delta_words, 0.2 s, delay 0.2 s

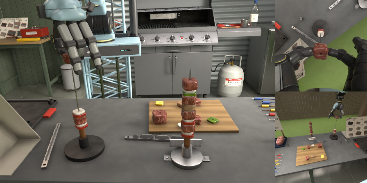R -202 161 656, 1 100 0, 67 -1 -74, 33, tips 0 -31 157, 30 94 176, 0 25 160, -30 95 176. Base. Camera 1278, -2 38 92, 100 5 0

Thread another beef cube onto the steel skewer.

R right 1 down 8 away 1 tipaway 0 close 15t500504499i500500500m500494498r500500500 B500500500
